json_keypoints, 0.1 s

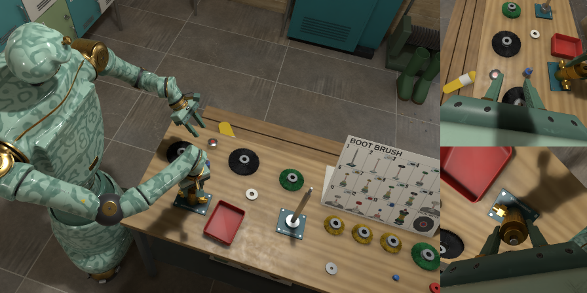R 524 39 870, -1 1 -100, -66 -75 0, 51. L 464 261 931, 63 -10 -77, -16 -99 0, 42. Base. Camera 741 -520 1994, -13 56 -82, 95 31 6
{"right": {"points": [525.1, 38.0, 989.9, 547.5, 65.7, 869.9, 500.3, 12.4, 869.9]}, "left": {"points": [388.6, 273.2, 1023.4, 459.3, 230.6, 930.9, 469.3, 292.1, 931.1]}, "base": [0.0, 0.0, 0.000]}

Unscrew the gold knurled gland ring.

{"right": {"points": [524.3, 39.4, 991.3, 532.7, 71.0, 871.8, 516.5, 11.6, 870.9]}, "left": {"points": [388.5, 273.4, 1023.3, 459.2, 230.8, 930.8, 469.2, 292.3, 931.0]}, "base": [0.0, -0.1, 0.000]}
